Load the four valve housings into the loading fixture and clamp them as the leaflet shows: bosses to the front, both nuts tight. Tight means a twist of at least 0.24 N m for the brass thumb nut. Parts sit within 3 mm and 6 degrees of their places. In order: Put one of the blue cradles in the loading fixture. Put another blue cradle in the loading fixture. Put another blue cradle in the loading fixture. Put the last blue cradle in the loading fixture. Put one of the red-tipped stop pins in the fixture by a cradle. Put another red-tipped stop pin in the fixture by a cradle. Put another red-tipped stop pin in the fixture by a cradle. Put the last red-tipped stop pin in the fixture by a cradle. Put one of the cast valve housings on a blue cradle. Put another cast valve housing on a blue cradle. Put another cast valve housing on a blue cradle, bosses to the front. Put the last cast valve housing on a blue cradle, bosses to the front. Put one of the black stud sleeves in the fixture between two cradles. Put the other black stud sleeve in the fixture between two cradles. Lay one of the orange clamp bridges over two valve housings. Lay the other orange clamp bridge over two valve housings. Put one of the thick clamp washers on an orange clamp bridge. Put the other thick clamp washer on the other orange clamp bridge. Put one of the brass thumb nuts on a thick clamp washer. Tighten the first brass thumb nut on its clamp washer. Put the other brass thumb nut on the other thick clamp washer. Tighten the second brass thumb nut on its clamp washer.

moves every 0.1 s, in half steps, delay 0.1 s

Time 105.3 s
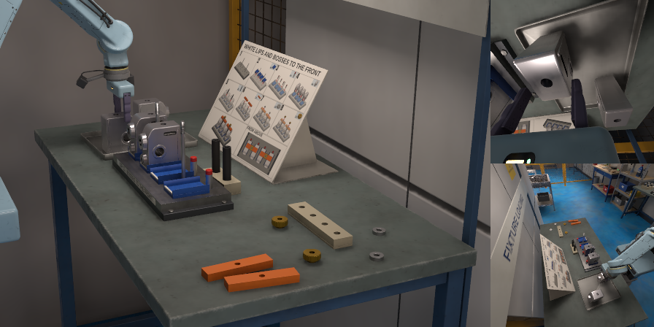C520 R415659777500600500454500589065e366557736

R502508497e503502502
Re502500501
hold
R500500500
R500500500500500500460
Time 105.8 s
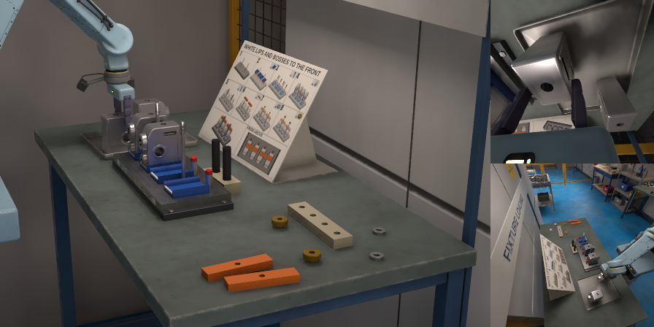C520 R415660777500600500454500589065e366557736

R500500500500500500460
R500500500500500500460
R500500500500500500460
R500500500500500500490
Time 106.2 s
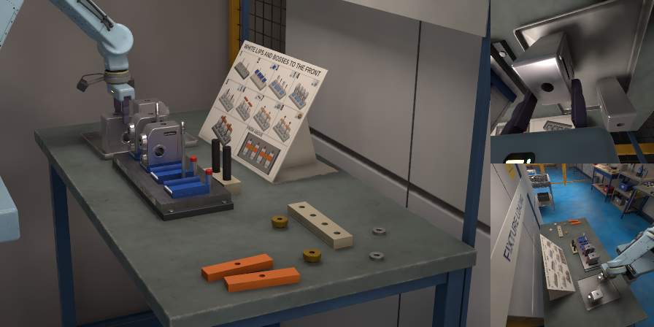C520 R415660777500600500454500589051e366557736

R500500500500500500490
R500500500500500500490
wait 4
R502476497500502500500
R503450490500506500500
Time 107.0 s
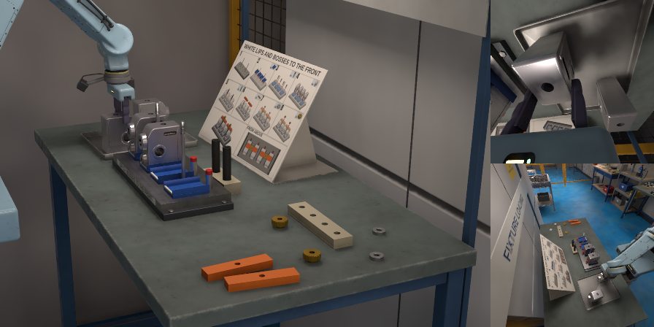C520 R415660777500600500454500589051e366556735

R512424475500514500500
R520408461500524500500
R524406454500532500500
R525406450500540500500
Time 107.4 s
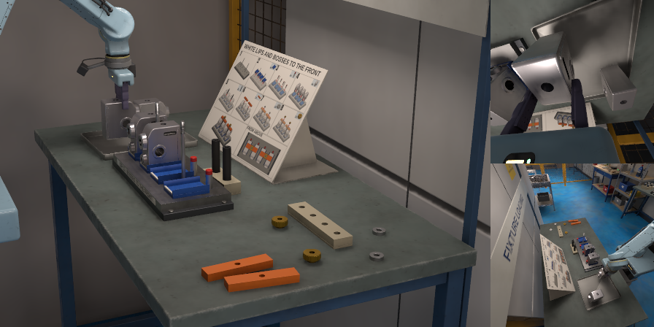C520 R419641769500600500469500595051e362550726

R525410450500542500500
R525412452500544500500
R526420451500550500500
R528430447500558500500
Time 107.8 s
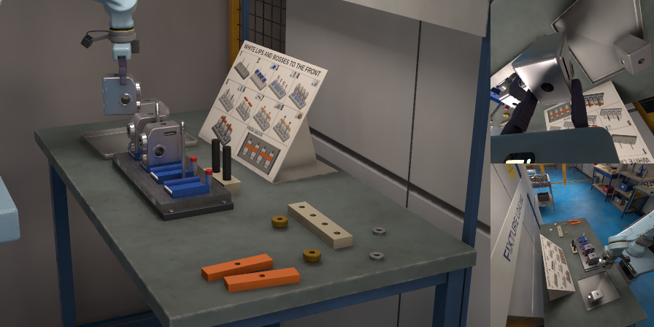C520 R424624759500600501503499600051e358545717

R530450441498566499500
R531468439499572502500
R532478437499576502500
R531482439500576500500e500500500
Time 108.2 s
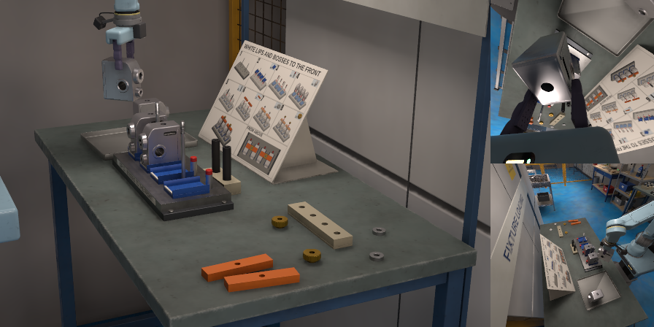C520 R431616746500600500553500585051e358543713

R529482443500576500500e502502504
R529482443499576502500
R531482439499578502500
R530482441499578502500
